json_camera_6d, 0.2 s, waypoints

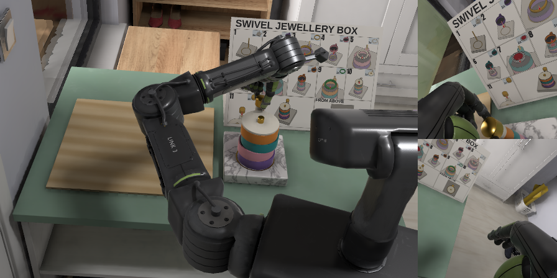R 456 5 1017, -7 76 65, 30 -60 74, 96, tips 15 -12 123, 21 106 124, 4 106 125, -13 107 122, -28 104 102. L 128 -97 1326, -6 75 65, 35 63 -69, 11, tips 15 -29 124, 16 -67 125, 6 -44 68, -10 -41 60, -21 -40 54. Base. Camera 951, 7 -76 -65
{"right": {"position": [0.456, 0.005, 1.017], "rotation": [-0.952, -0.244, 0.186, 0.299, -0.602, 0.740], "gripper": 0.096, "thumb": [0.015, -0.012, 0.123], "index": [0.021, 0.106, 0.124], "middle": [0.004, 0.106, 0.125], "ring": [-0.013, 0.107, 0.122], "little": [-0.028, 0.104, 0.102]}, "left": {"position": [0.128, -0.097, 1.326], "rotation": [0.935, -0.185, 0.303, 0.350, 0.631, -0.692], "gripper": 0.011, "thumb": [0.015, -0.029, 0.124], "index": [0.016, -0.067, 0.125], "middle": [0.006, -0.044, 0.068], "ring": [-0.010, -0.041, 0.060], "little": [-0.021, -0.040, 0.054]}, "base": [0.000, 0.000, 0.000]}

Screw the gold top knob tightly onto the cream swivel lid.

{"right": {"position": [0.456, 0.005, 1.017], "rotation": [-0.952, -0.244, 0.186, 0.299, -0.603, 0.740], "gripper": 0.096, "thumb": [0.015, -0.012, 0.123], "index": [0.021, 0.106, 0.124], "middle": [0.004, 0.106, 0.125], "ring": [-0.013, 0.107, 0.122], "little": [-0.028, 0.104, 0.102]}, "left": {"position": [0.128, -0.097, 1.326], "rotation": [0.993, -0.018, 0.121, 0.103, 0.655, -0.748], "gripper": 0.000, "thumb": [0.016, -0.039, 0.121], "index": [0.017, -0.057, 0.123], "middle": [0.006, -0.044, 0.065], "ring": [-0.010, -0.042, 0.057], "little": [-0.021, -0.040, 0.053]}, "base": [0.000, 0.000, 0.000]}
